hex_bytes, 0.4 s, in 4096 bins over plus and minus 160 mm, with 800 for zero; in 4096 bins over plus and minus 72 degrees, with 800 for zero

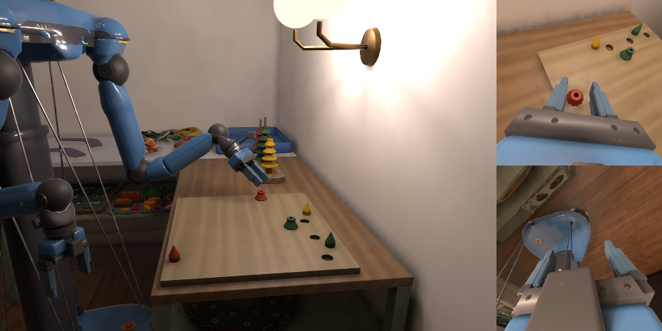R -439 513 721, 0 100 0, -31 0 -95, 94. L 47 388 1111, 68 64 -35, -46 0 -89, 42. Base. Camera 1276, 0 29 96, 100 -1 0

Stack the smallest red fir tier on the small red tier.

8008008008008008000007138018CD8008008008C4800800800
